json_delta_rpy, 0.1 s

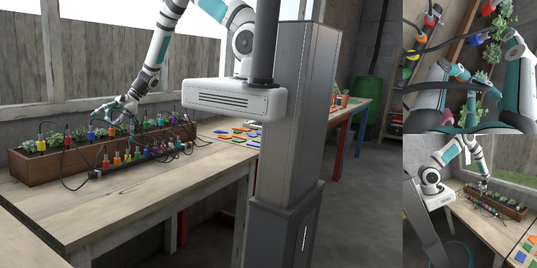R 641 109 157, 27 58 -77, 92 -39 3, 10, tips 0 -12 132, 89 -29 145, 8 10 132, -4 12 133, -100 -32 140. Base. Camera -383 826 455, 59 -77 -25, -78 -62 5

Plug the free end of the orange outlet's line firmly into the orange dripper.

{"arm": {"position": {"x": -0.3, "y": -0.8, "z": 1.4}, "rotation": {"roll": -3.0, "pitch": 2.0, "yaw": -1.1}, "grip": 0.00, "thumb": {"thumb_x": 0.0, "thumb_y": -6.1, "thumb_z": 3.2}, "index": {"index_x": 8.2, "index_y": -2.1, "index_z": -5.1}, "middle": {"middle_x": 4.1, "middle_y": 4.9, "middle_z": 2.9}, "ring": {"ring_x": -3.8, "ring_y": 4.9, "ring_z": 3.0}, "little": {"little_x": -2.9, "little_y": -1.1, "little_z": -3.0}}}
